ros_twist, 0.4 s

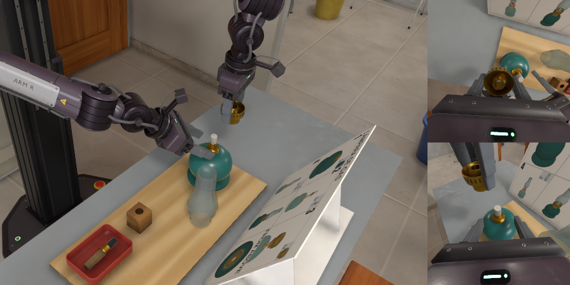R 503 69 129, 41 70 -59, 86 -50 0, 68. L 515 156 189, 0 0 -100, 22 -98 0, 58. Base. Camera 940 -553 784, -42 64 -65, 78 62 11

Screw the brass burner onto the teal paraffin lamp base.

right_twist: {linear: {x: -0.015, y: -0.035, z: -0.071}, angular: {x: 0.28, y: -0.17, z: 0.00}}
right_gripper: {position: 0.110}
left_twist: {linear: {x: 0.002, y: -0.143, z: -0.022}, angular: {x: 0.00, y: 0.00, z: 0.02}}
left_gripper: {position: 0.045}
cmd_vel: {linear: {x: 0.000, y: 0.000}, angular: {z: 0.000}}
